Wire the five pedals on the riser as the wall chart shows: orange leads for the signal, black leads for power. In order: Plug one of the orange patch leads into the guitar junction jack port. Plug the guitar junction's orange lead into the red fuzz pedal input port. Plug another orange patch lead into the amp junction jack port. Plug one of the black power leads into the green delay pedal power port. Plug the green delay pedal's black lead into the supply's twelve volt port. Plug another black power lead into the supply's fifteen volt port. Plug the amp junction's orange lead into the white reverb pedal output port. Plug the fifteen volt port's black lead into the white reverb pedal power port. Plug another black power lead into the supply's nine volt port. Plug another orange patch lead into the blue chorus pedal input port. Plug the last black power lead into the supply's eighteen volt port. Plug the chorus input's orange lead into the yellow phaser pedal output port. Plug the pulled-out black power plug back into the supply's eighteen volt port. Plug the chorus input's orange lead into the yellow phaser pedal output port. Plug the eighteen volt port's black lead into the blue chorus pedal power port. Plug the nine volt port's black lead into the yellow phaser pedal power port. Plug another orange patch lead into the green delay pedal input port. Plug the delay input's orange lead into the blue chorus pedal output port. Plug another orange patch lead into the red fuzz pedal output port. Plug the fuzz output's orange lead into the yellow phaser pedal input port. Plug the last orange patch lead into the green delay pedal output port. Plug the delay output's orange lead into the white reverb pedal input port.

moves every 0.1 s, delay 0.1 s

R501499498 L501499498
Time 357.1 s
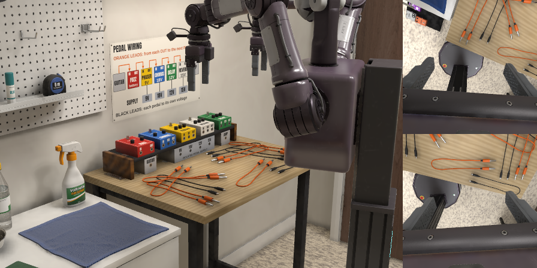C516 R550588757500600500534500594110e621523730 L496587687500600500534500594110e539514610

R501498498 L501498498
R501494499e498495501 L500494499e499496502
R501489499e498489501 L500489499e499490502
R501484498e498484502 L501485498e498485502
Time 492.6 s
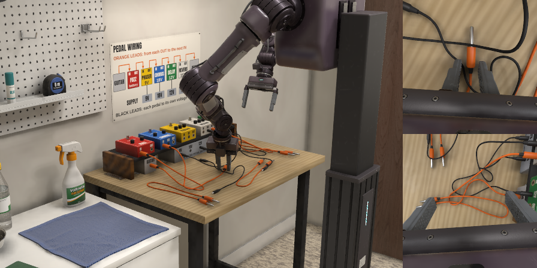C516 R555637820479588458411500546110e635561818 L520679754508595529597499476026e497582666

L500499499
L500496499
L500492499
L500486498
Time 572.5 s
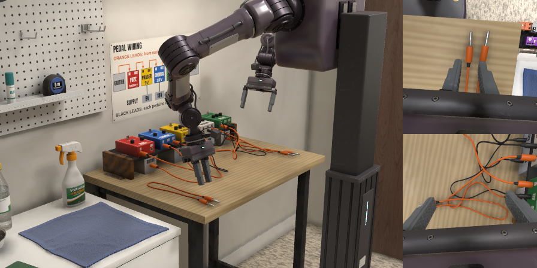C516 R554638819478588458412500547110e635555821 L502667686523595480434500425025e484556641

hold
hold
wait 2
R500500499
R499500498
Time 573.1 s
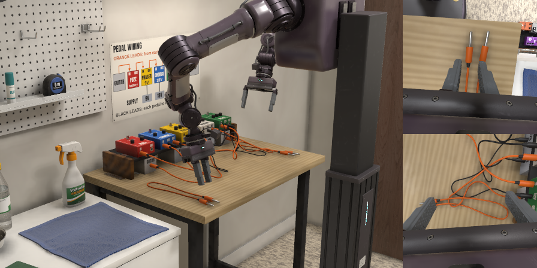C516 R554638819478588458411500547110e635555821 L502667686523595480434500425025e484556641

hold
hold
hold
L502504498500500500495
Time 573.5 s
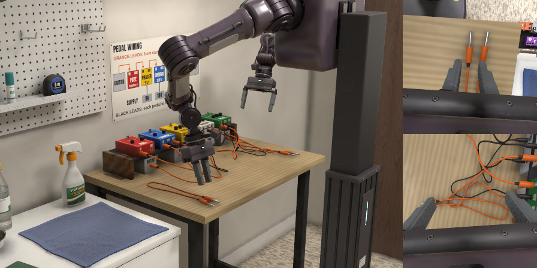C516 R553638818478588458411500547110e634555821 L502667686523595480434500425025e484556641

L503509497
L505515496
L506519495
L505520496500500500500
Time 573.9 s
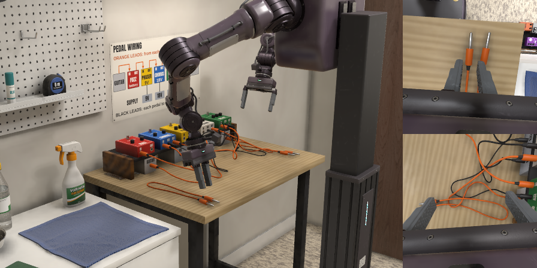C516 R554638818478588458411500547110e634555821 L503672685523595480434500425020e484559642

L503518498
L501513499500500500500
L501509499
hold
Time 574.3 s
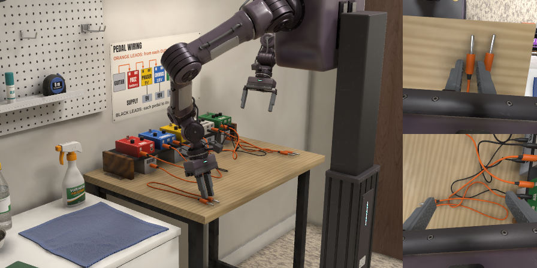C516 R554638818478588458412500547110e634555821 L504679684523595479434500425020e485562644

hold
R501499499 L501499499500500500480
hold
hold
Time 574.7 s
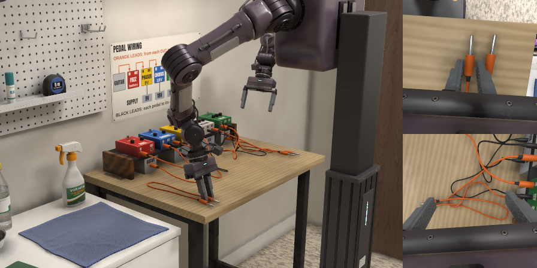C516 R554638818478588458411500547110e634555821 L504680684524595479434500424020e485562645

hold
hold
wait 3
L500495501500498500500
L499489503500495500500
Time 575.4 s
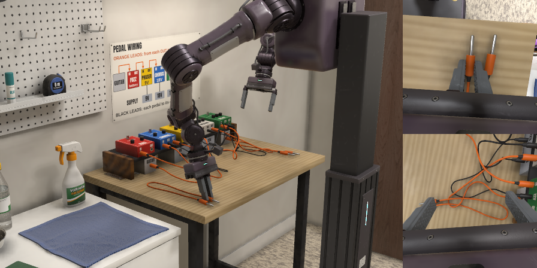C516 R554638818478588458411500547110e634555821 L504680684524595479435500424013e485562644

L495483508500486500500
L492480514500477500500
L489482521500467500500
L486485526500459500500
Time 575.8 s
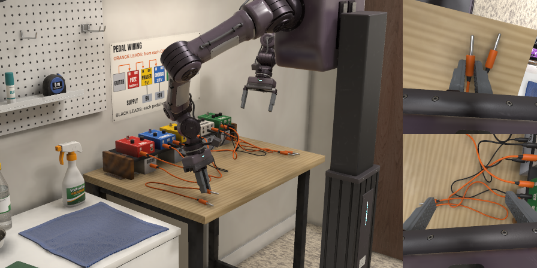C516 R554638818478588458411500547110e634555821 L502672689528595487458500409013e485559641

L485487528500456500500
L484489528500456500500
L483489528500456500500
L482489528501455500500e501498494
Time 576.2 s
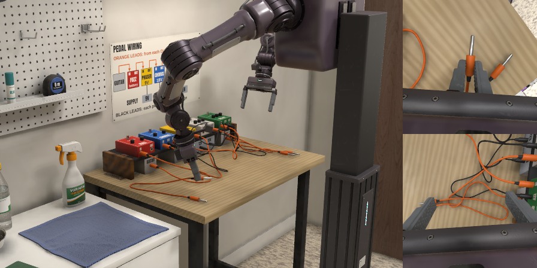C516 R554638818478588458411500547110e634555821 L494667702531595507524499403013e486558637

L482489528501455500500
L481489528500456500500
L481489527500456500500
L481489527500455500500
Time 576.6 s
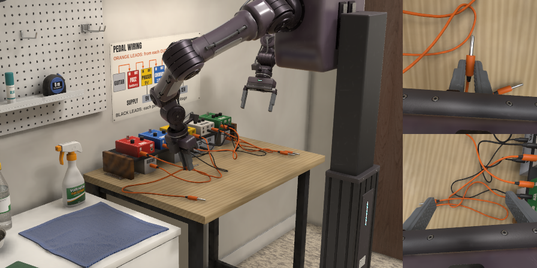C516 R554638818478588458411500547110e635555821 L486662715519595525580499440013e487558635

L481488526500455500500
L480489525500455500500
L480489525500455501500
L481489525500456501500
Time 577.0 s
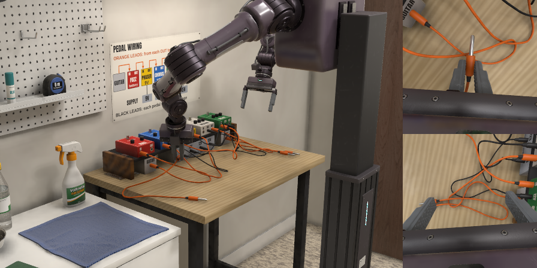C516 R554638818478588458411500547110e635555821 L476658727499595531600500505013e488562637

L481491524501457500500e499514524
L481495522501458500500e499515530
L482503519500466500500
L486509515500476500500
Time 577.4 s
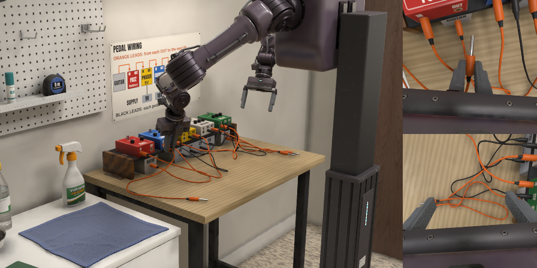C516 R554638819478588458412500547110e634555821 L468655738480595525577500564013e488569648

L491510509500486501500
L496508503500494501500
L499505500
hold
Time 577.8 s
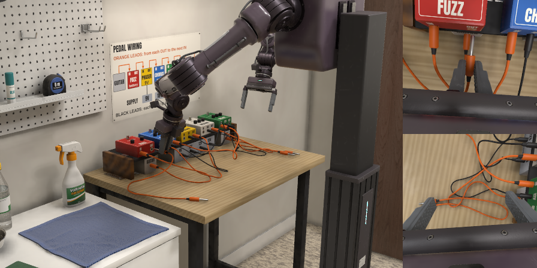C516 R554638819478588458411500547110e635555821 L464659742475595520563500577013e489572653

hold
hold
L498499500500499499500
L496498501
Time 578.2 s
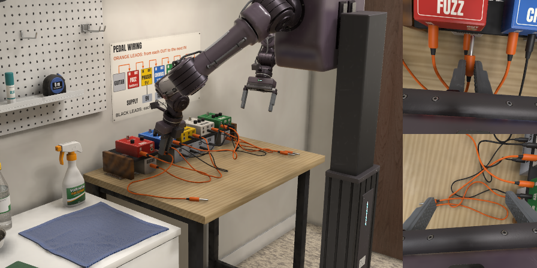C516 R554638819478588458412500547110e635555821 L464659741475595520564500577013e489572654

L495498503500499499500
L494499504
L493499505
L492499506
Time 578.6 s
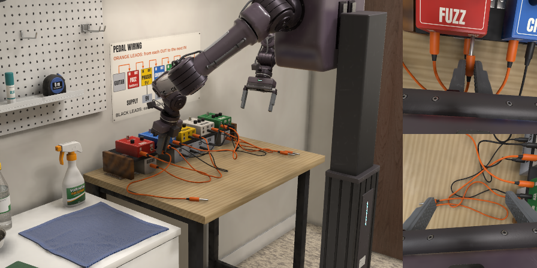C516 R554638819478588458411500547110e635555821 L461659743476595520563499578013e489573656

L492498506
L492498506
L491498507501500501500
R500499499500499500500 L491498507
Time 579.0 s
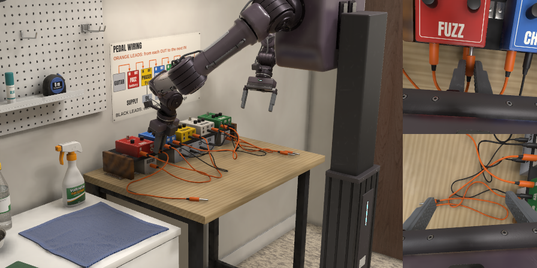C516 R554638818478588458411500547110e634555821 L458659746477595519563500578013e489573660

L489498508
L488498508
L489498507
L491498506
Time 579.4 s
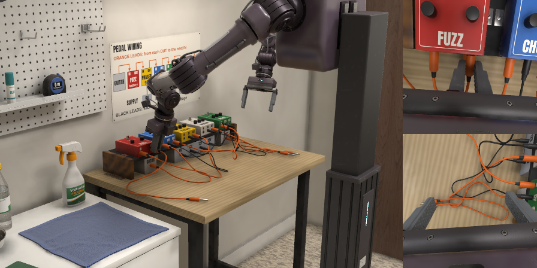C516 R554637818479588458411500546110e634555821 L456659747477596519563500577013e489573662

L491497506
hold
L494498504
L497498501
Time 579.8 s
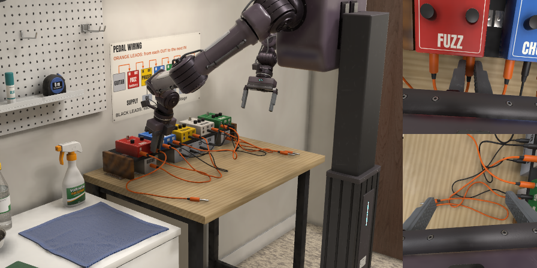C516 R554637818478588458411500546110e634555821 L456659747477596519563500577013e489573662

L500499499
L502499497501499501500
hold
hold
